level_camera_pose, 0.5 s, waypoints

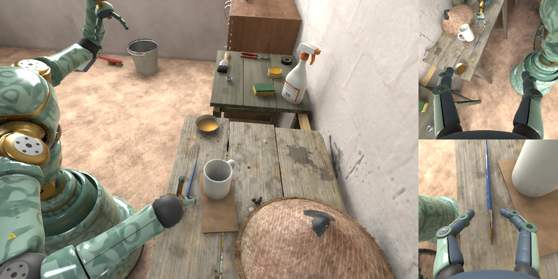R -55 609 348, 11 77 63, 99 -1 -17, 32, tips 0 -23 96, 0 20 96. L -293 339 761, 35 59 -73, -93 30 -20, 83, tips 0 50 96, 0 -49 97. Camera 655, 2 73 68, 100 -3 0
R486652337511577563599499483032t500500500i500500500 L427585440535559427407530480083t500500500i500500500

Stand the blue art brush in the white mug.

R486653338511577563599499483033t500501500i500502500
